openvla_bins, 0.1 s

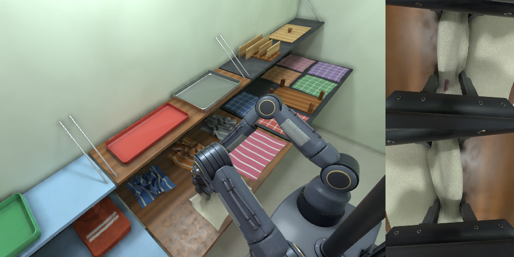R 141 277 1147, 10 72 68, -71 -42 56, 40. L 62 338 1093, 10 72 69, 71 43 -55, 40. Base. Camera 1013, -10 -72 -69

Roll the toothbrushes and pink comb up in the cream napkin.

129 128 127 128 128 128 83 129 128 128 128 128 128 84 128 128 128
